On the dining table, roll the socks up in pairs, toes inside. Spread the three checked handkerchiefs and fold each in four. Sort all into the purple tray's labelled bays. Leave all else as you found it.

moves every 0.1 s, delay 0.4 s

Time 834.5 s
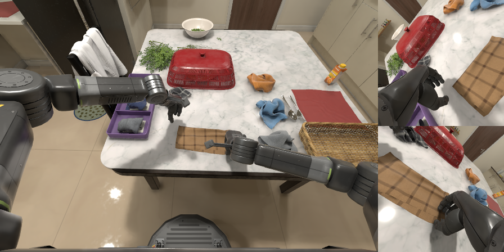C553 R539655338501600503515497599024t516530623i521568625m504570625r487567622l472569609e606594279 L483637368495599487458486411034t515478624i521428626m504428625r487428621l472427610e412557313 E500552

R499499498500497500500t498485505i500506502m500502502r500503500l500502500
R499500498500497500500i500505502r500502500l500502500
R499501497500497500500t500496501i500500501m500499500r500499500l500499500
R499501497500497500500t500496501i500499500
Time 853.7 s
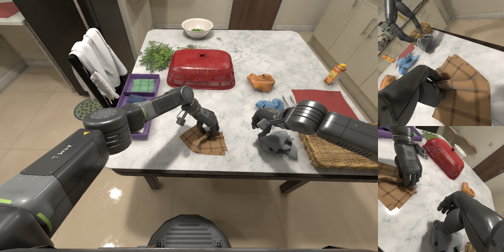C553 R564630344500600500480500598025t515527624i521567626m504567625r487568622l472570610e626569267 L517655359503600500402503522013t516463622i521436624m504433624r487435622l473433609e448583311 E500552

Lt499513502i500494501m500496501r500492500l500492500
Lt499514502i500493501m500495501r500492500l500492500
Lt500514502m500495501
L497504498t500514502i501495501m500496501
Lt500514502
Lt500513502
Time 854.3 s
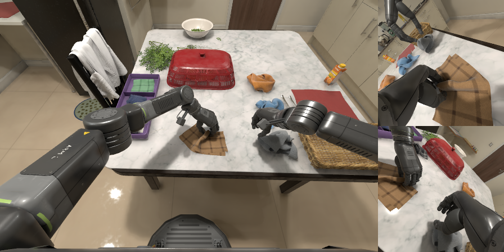C553 R564630344500600500480500598025t515527624i521567626m504567625r487568622l472570610e626569267 L517655359503600500402503522019t515466623i521433624m504432625r487433622l473431609e448583311 E500552

Lt501503501i499500500m499500500r500504500l500504500
Lt501493499i499504499m500503499r500505500l500505500
Lt502485497i500509499m500505499
L497504499t502479494i500511497m500506498
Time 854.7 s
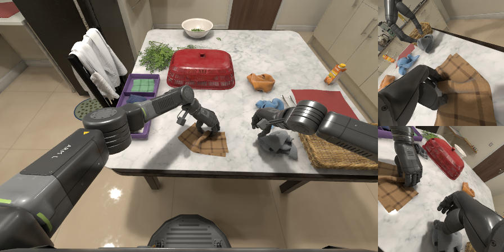C553 R564630344500600500480500598025t515527624i521567626m504567625r487568622l472570610e626569267 L518655359503600500402503522032t514475623i521427625m504428625r487428622l473426609e447582311 E500552

Lt502484496i500509498m500505499r500502500l500501500
Lt500496500i500504500r500503500l500503500
Lt499505503i500500501m500501501r500503500
Lt499507503r500504500l500504500
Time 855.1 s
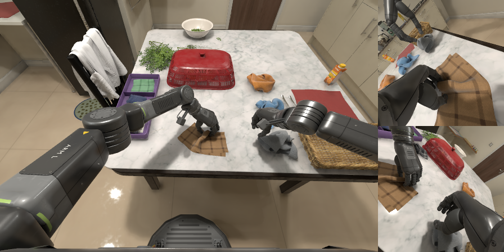C553 R564630344500600500480500598025t515527624i521567626m504567625r487568622l472570610e626569267 L517655359503600500402503522020t516466622i521432625m504431625r487433622l473431609e447583311 E500552

Lt499506502i500498501m500501501l500504500
Lt500505501r500503500
Lt500504501
hold
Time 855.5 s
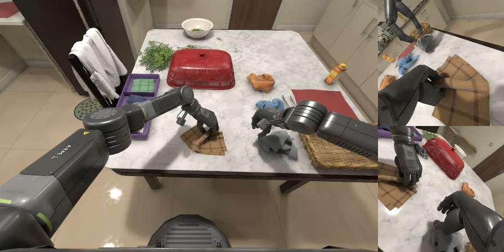C553 R564630344500600500480500598025t515527624i521567626m504567625r487568622l472570610e626569267 L517655359503600500402503522007t516458621i521438624m504435624r487435622l473433609e447583311 E500552

Lt500504501i500498501
Lm500499501
L499498499501501501500t500505502i500497501
L498497497503504503500
L498497496505506504500t500503501
L498496495506507504500t500503500i500498500m500499500r500497500l500497500
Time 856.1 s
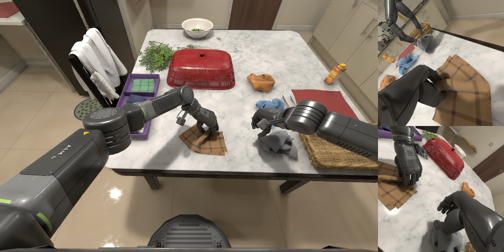C553 R564630344500600500480500598025t515527624i521567626m504567625r487568622l472570610e626569267 L517655359503600500402503522012t515464622i521438624m504436624r487439622l472437609e447583311 E500552

L499495495506507504500t500506500i500497500m500497500r500493500l500493500
L499496494505508503500t500506500i500497500m500497500r500492500l500492500
L497497494505509503500m500497500
L496498493505509502500
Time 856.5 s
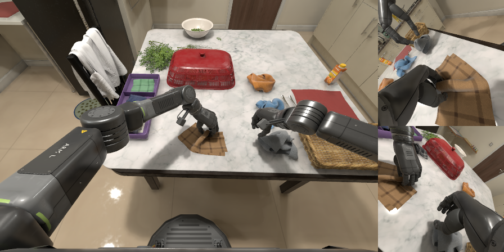C553 R564630344500600499480501598025t515527624i521567626m504567625r487568622l472570610e626569266 L517654358499600505404498528019t515469624i521435625m504435625r487439622l472437609e446581311 E500552

L495499493506508502500i500499500
L495499492505508502500
L495499492505508502500
L496499492504507501500
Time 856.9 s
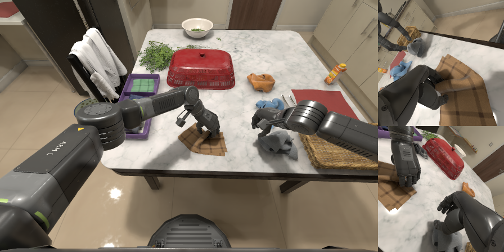C553 R564630344500600500480500598025t515527624i521567626m504567625r487568622l472570610e626569266 L516653357496599513408491538028t515475624i521432625m504431625r487431622l472429609e444580312 E500552

L497499493503506501500
L496499494503505501500
L496499493503505501500
L496499493503505501500
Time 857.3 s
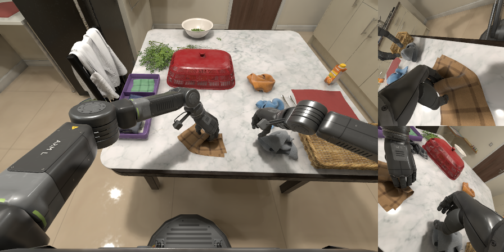C553 R564630344500600500480501598025t515527624i521567626m504567625r487568622l472570610e626569266 L515653354495598521414485549029t515475624i521431625m504431625r487431622l472429609e440579313 E500552

L497499494503504500500
Le498496502
hold
hold
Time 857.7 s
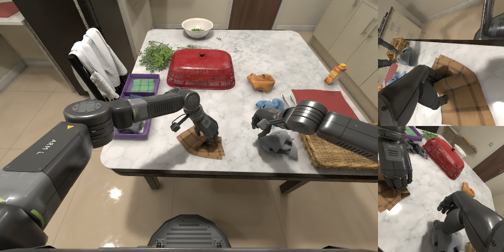C553 R565630344500600500480501598025t515527624i521567626m504567625r487568622l472570610e626569266 L513653352496597525417482553029t515475624i521431625m504431625r487431622l472429609e438578313 E500552

hold
hold
L500498499500501499500t500503500i500498500m500498500r500497500l500498500
L500498499499501499500t500504500i500497500m500497500r500496500l500497500
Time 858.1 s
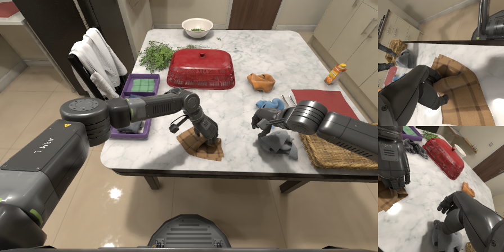C553 R564630344500600499480501598025t515527624i521567626m504567625r487568622l472570610e626569266 L513653351496596527419481555029t515475624i521431625m504431625r487431622l472429609e436577313 E500552

L500497499499500498500t500504500i500496500m500497500r500496500l500496500
L500496498499500498500m500498500
L499495498499500498500t500503500i500497500m500497500r500497500l500496500
L499494498498500498500m500497500
L499492498498501498500t500503500i500497500m500497500r500497500
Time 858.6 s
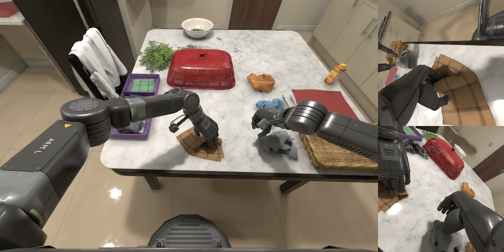C553 R565630344500600500480501598025t515527624i521567626m504567625r487568622l472570610e626569266 L513653351497596527419482556034t515478624i521429625m504428625r487428622l472426609e437577313 E500552

L498491498499501498500t500503500m500498500l500498500
L497491498499501498500i500498500m500498500
L496492497499501498500
L495494494499502498500
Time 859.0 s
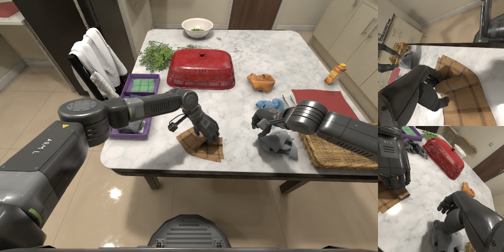C553 R565630344500600500480501598025t515527624i521567626m504567625r487568622l472570610e626569266 L514651350500597524419486556041t515481624i521425625m504425625r487424622l472422609e435577313 E500552

L492497491
L490499490500501500500
L491500491
L494501494
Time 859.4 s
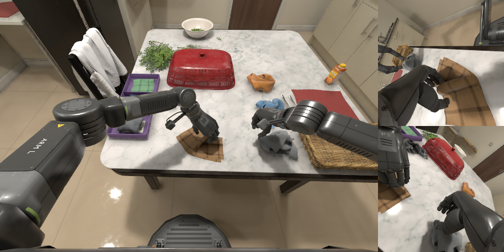C553 R565630344500600500480501598025t515527624i521567626m504567625r487568622l472570610e626569266 L513648349503597523419489558045t515483624i521423625m504423625r487423622l472421609e433577313 E500552

L498502497
L499504499
L500506500
L499508500
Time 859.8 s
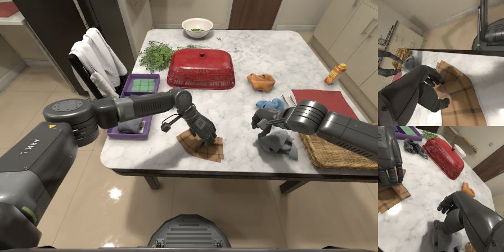C553 R565630344500600500480501598025t515527624i521567626m504567625r487568622l472570610e626569266 L509648346504597523420489559046t515483624i521423625m504423625r487423622l472421609e428577312 E500552

L499508499
L499505499
hold
hold
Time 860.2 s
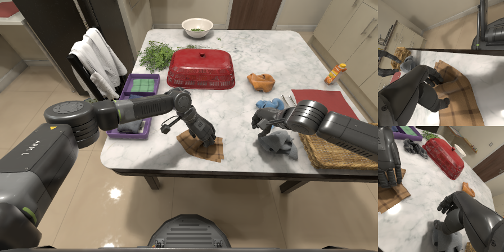C553 R565630344500600500480501598025t515527624i521567626m504567625r487568622l472570610e626569266 L509651346504597523420489559046t515483624i521423625m504423625r487423622l472421609e428578312 E500552

hold
L500499499t500498500m500501500r500502500l500502500
L500499498t501492499i500503500m500502499r500505500l500505500
Lt500498500i500502500m500502500r500503500l500501500
Lt500496500i500504500m500505500r500505500l500504500
L499499499501500501500i500504500l500504500
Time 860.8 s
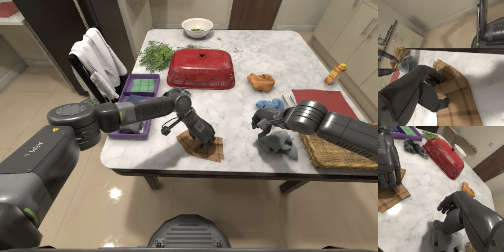C553 R565630344500600500480501598025t515527624i521567626m504567625r487568622l472570610e626569266 L509653346504597523420489559046t515483624i521423625m504423625r487423622l472421609e429579312 E500552

Lt500497500i500504500m500505500r500506500
L500499499t500497500i500504500m500505500l500505500
Lt500497500i500504500m500505500r500505500l500505500
Lt500497500i500504500m500505500l500505500
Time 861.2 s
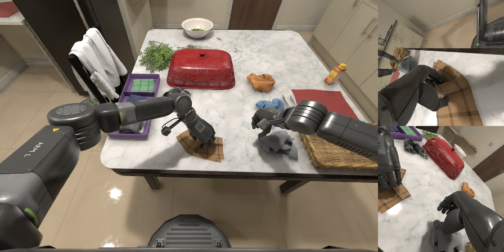C553 R565630344500600500480501598025t515527624i521567626m504567625r487568622l472570610e626569266 L510653346504597523420489559039t515479624i521426625m504425625r487427622l472424609e429579312 E500552

Lt500497500i500504500m500505500r500504500l500505500
L499499499500500501500t500497500i500504500m500505500
Lt500494500i500504500m500505500r500505500l501505500
Lt500496500i500504500m500504500
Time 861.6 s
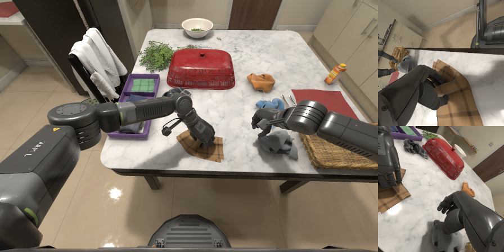C553 R565630344500600500480501598025t515527624i521567626m504567625r487568622l472570610e626569266 L510653346503597524420488559029t515476624i521431625m504432625r487433622l472431609e429579312 E500552

L499500499500500501500t500496500i500504500m500505500r500505500l500505500
Lt500497500i500504500
Lt500496500i500504500m500505500r500505500l500505500
Lt500496500i500504500m500505500r500506500l500506500
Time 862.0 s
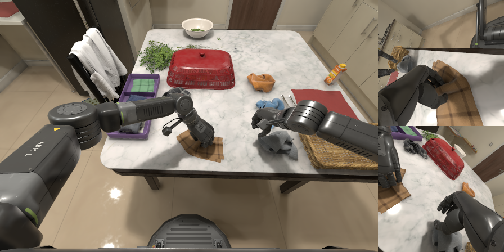C553 R565630344500600500480501598025t515527624i521567626m504567625r487568622l472570610e626569266 L510653346502597523420487559017t515470624i521437625m504439625r487439622l472437609e430579312 E500552

L500499499500500501500t500496500i500505500m500505500r500506500l500506500
Lt500496500i500505500m500506500r500506499l500506500
Lt500495500i500505500m500506500r500506499l500505500
Lt500494500i500506500m500506500
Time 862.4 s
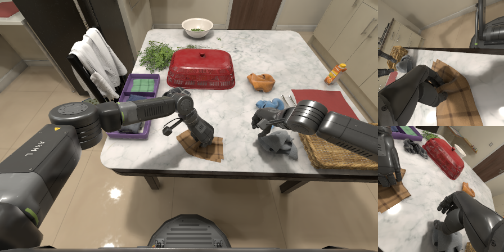C553 R565630344500600500480501598025t515527624i521567626m504567625r487568622l472570610e626569266 L510653346501597523420487559008t515466624i521441625m504444626r487444622l472442610e430579312 E500552

Li500507499
Lt500497499i500508498
Lt502482494i499509496m501506496
Lt503469488i498514494m501509495
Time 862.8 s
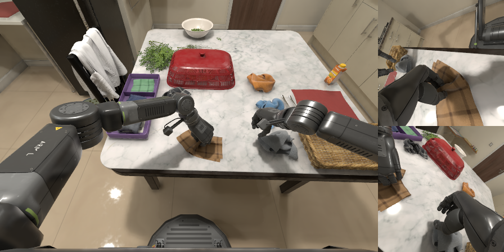C553 R565630344500600500480501598025t515527624i521567626m504567625r487568622l472570610e626569266 L510653346500597523421486559003t515466625i521445626m504450627r487452621l472450610e431579312 E500552

Lt505461482i498518491m502511493
hold
hold
hold
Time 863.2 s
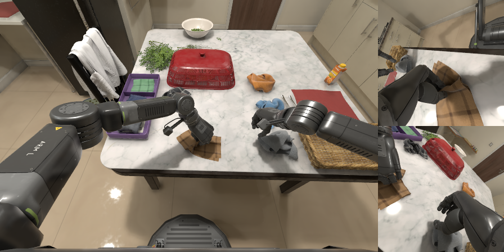C553 R565630344500600500480501598025t515527624i521567626m504567625r487568622l472570610e626569266 L510653346500597523421486559000t514466626i521449626m503451627r487453621l472451610e431579312 E500552

hold
L499495500499499500500
L499491500499498500500
L499488500498497499500
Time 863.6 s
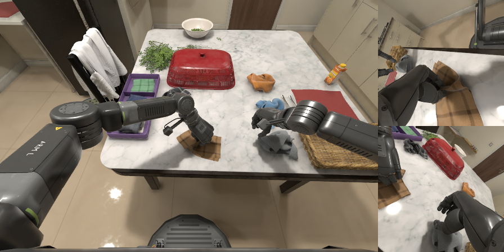C553 R565630344500600500480501598025t515527624i521567626m504567625r487568622l472570610e626569266 L510653346500597523421486559000t514463625i522448626m501450627r487453621l472451610e431579312 E500552

L498488500498497499500e498492503
L498487500498497500500
L499486500498498500500
L499487500498498500500
L498486500498497500500
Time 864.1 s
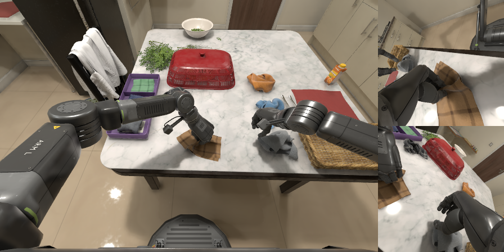C553 R565630344500600500480501598025t515527624i521567626m504567625r487568622l472570610e626569266 L510650346500598521419488557000t515463625i522448626m501450627r487453621l472451610e429577313 E500552

L498484501497495500500
L498483501496493499500
L499483501496493499500
L498482501496493499500
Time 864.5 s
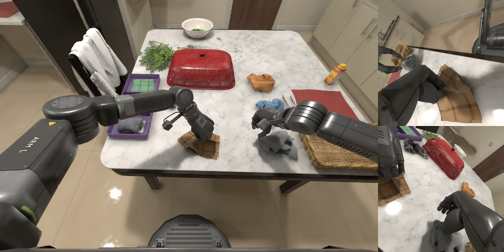C553 R565630344500600500480501598025t515527624i521567626m504567625r487568622l472570610e626569266 L509646346499598519417489555000t515463625i522448626m501450627r487453621l472451610e429574313 E500552

L497481502495492500500
L497481502495492500500
L498482502496493499500
L498483501496493499500
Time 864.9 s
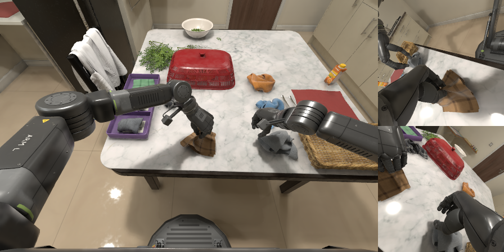C553 R565630344500600499480501598025t515527624i521567626m504567625r487568622l472570610e626569266 L509639346499599514413492548000t515463625i522448626m501450627r487453621l472451610e427572314 E500552

L497483501497492499500e493489501
L496484502498491499500
L496485502499491499500
L497485502498491499500
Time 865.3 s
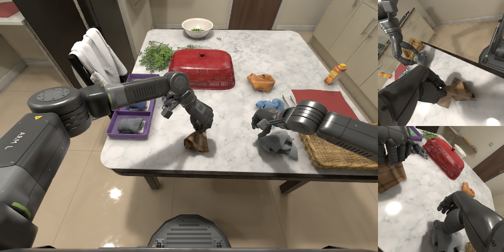C553 R565630344500600500480501598025t515527624i521567626m504567625r487568622l472570610e626569266 L508631347498600506408496538000t515463625i522448626m501450627r487453621l472451610e425568314 E500552

L496485502498491499500
L496485503499491499500
L495486503499491499500
L495487503499491499500
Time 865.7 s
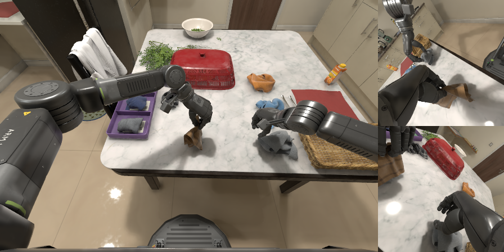C553 R565630344500600500480501598025t515527624i521567626m504567625r487568622l472570610e626569266 L507626348499600503404498528000t515463625i522448626m501450627r487453621l472451610e422565314 E500552

L497492501499494499500
hold
hold
hold
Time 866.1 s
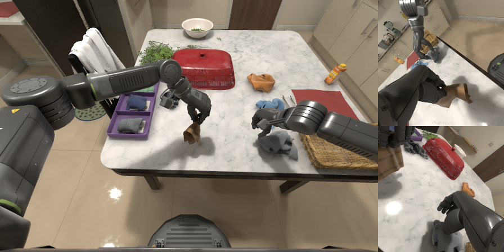C553 R565630344500600500480501598025t515527624i521567626m504567625r487568622l472570610e626569266 L506620349500600501401499515000t515463625i522448626m501450627r487453621l472451610e418562314 E500552

hold
hold
hold
hold
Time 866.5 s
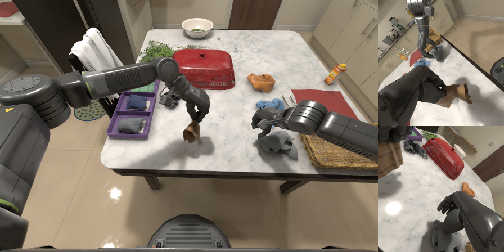C553 R565630344500600500480501598025t515527624i521567626m504567625r487568622l472570610e626569266 L506619350500600500400500510000t515463625i522448626m501450627r487453621l472451610e417561314 E500552

L515499499500499500500
L530500499500498500500e527498508
L536502499500498500500e531497508
L530503500501497500500
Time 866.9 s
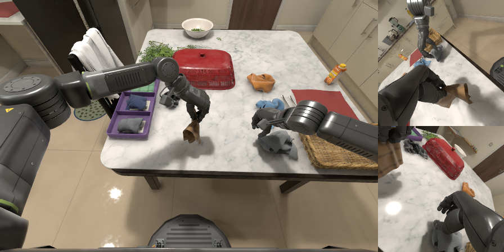C553 R565630344500600500480501598025t515527624i521567626m504567625r487568622l472570610e626569266 L506619350500600500400500510000t515463625i522448626m501450627r487453621l472451610e417561314 E500552

L520504499501497500500
L511505499
L502507499500499497500
L496510499500499495500
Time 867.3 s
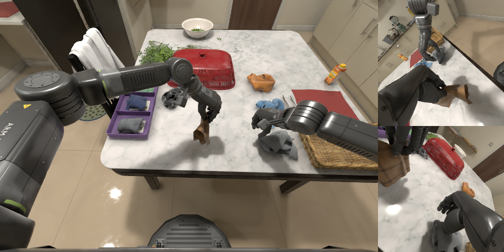C553 R565630344500600499480501598025t515527624i521567626m504567625r487568622l472570610e626569266 L517619350500600500400500507000t515463625i522448626m501450627r487453621l472451610e425561316 E500552

L490513499500499493500
L487516499500500493500
L485517500500500493500
L485517499500500493500
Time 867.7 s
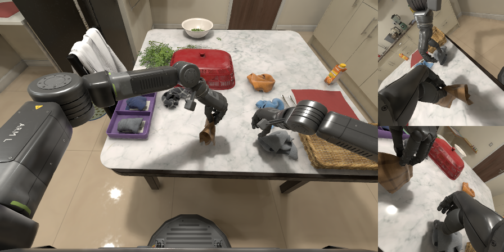C553 R564630344500600500480501598025t515527624i521567626m504567625r487568622l472570610e626569266 L521623350503600500400503505000t515463625i522448626m501450627r487453621l472451610e429564316 E500552

L484517499500500493500
L483517499500500492500
L482517500499500492500
L481518500499500492500
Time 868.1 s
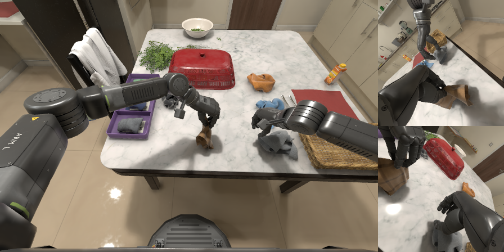C553 R565630344500600500480500598025t515527624i521567626m504567625r487568622l472570610e626569266 L517629350512599500401512504000t515463625i522448626m501450627r487453621l472451610e424570314 E500552

L481517499500500492500
L481516499500500492500e487517486
L482514499500500493500
L484512499500500494500
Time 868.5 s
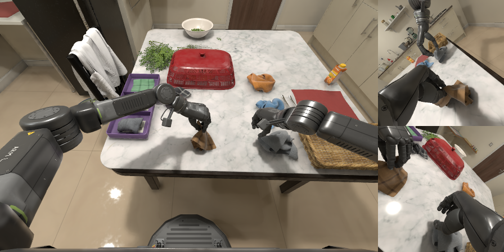C553 R565630344500600500480501598025t515527624i521567626m504567625r487568622l472570610e626569266 L510637350524597499403524504000t515463625i522448626m501450627r487453621l472451610e416581307 E500552

L484511499500500494500
L484510500499500494500
L484510499499500494500
L485509499500500495500
